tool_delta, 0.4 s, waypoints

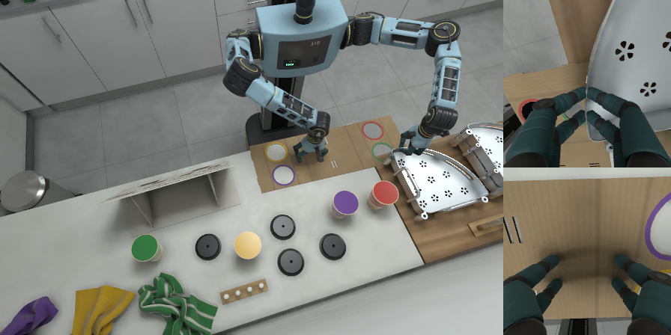R 214 1071 540, -1 100 -1, -98 -1 -22, 71, tips 19 -44 130, 19 43 129, -19 43 129, -19 -43 129. L 580 1013 537, -2 100 5, 4 5 -100, 0, tips 19 6 129, 19 -6 130, -19 -6 130, -19 6 130. Base. Camera 1087, -1 91 41, 100 2 0

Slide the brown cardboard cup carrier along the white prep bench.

R464498504498499502499t500500500i500500500m500500500r500500501 L500500500500500500500t500472479i500541462m500542461r500460462 B500500500
